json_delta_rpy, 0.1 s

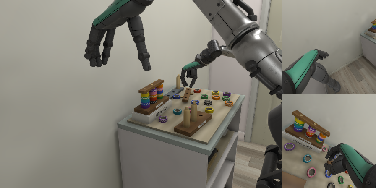R 527 -220 152, 7 -1 -100, 98 -17 7, 14, tips 15 32 124, 23 62 125, 6 61 125, -10 40 63, -22 39 58. L 405 437 422, 0 0 -100, -100 0 0, 96, tips 15 12 123, 21 -106 124, 4 -106 125, -13 -107 122, -28 -104 102. Base. Camera 105 811 532, 53 -77 -36, -83 -55 -5

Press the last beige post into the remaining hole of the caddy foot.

{"right": {"position": {"x": 13.1, "y": -20.7, "z": -0.7}, "rotation": {"roll": -0.4, "pitch": -0.1, "yaw": -0.6}, "grip": 0.14}}
